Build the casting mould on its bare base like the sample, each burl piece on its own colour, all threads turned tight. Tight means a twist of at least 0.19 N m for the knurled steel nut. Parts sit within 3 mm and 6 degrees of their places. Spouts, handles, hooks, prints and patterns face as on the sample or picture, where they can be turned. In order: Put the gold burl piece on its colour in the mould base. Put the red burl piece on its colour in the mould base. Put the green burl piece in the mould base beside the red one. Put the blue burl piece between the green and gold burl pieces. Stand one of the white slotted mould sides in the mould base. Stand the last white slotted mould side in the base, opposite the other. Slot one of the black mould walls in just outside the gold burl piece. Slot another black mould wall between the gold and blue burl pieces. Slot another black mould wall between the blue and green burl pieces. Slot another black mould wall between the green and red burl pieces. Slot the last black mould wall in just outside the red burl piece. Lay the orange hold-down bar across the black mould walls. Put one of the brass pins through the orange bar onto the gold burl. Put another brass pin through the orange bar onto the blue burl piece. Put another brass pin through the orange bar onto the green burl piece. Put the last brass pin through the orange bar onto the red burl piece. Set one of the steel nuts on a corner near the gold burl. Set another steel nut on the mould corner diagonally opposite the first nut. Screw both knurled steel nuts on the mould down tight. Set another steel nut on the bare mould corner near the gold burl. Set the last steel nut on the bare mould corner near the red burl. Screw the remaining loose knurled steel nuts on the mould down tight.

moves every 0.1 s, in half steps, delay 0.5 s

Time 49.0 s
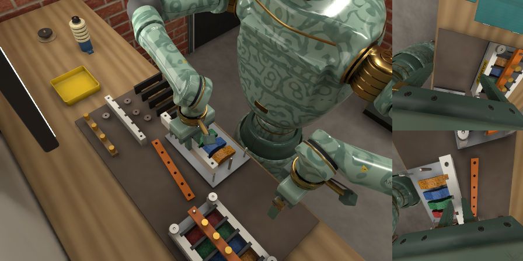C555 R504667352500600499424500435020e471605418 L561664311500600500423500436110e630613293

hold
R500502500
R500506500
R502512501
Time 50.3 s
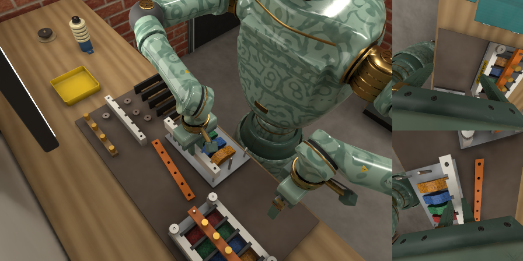C555 R505672351502600501424502435020e472611416 L561664311500600500423500436110e630613293

R500502500
R502504501
hold
hold
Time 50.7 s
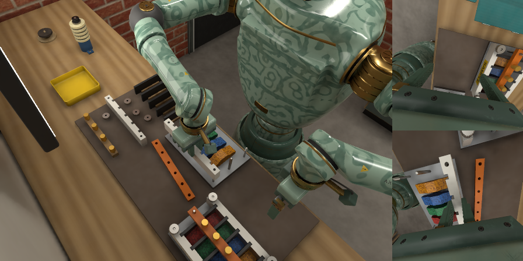C555 R505674351502600501424503435020e472612416 L561664311500600500423500436110e630613293

hold
R502508501499500502500
R502520501496500505500
R502530501
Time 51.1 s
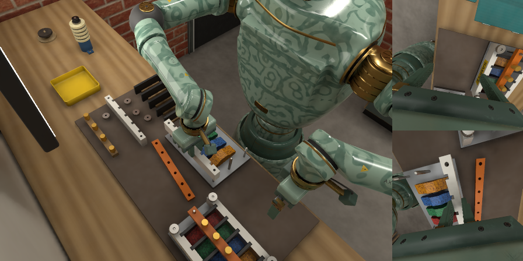C555 R505675351502600501424503435020e472612416 L561664311500600500423500436110e630613293

R502532501
R502528501
R500518503
R502508501
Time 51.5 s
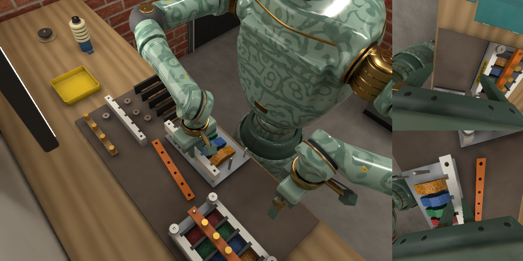C555 R505677351501600500424501435020e471613416 L561664311500600500423500436110e630613293

hold
hold
hold
R499500502500500500513
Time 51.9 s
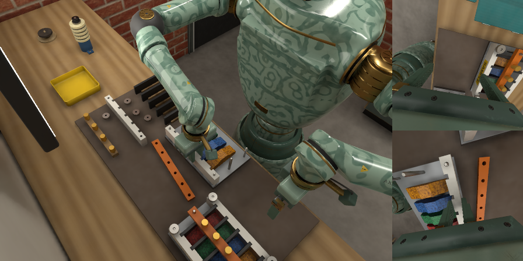C555 R505683351500600499424500435020e471617415 L561664311500600500423500436110e630613293

hold
hold
hold
R502494501
R502482501
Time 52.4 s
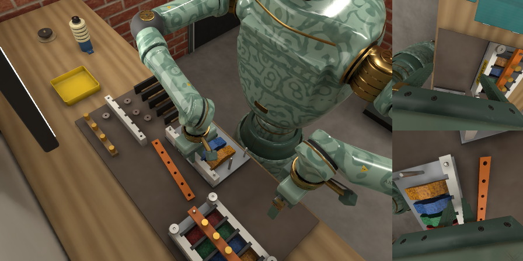C555 R505684351500600499424500435020e472617415 L561664311500600500423500436110e630613293

R499464502500504500500
R492446506500512500500
R477448517500534500500
R460470532500564500500
R445492540500586500500
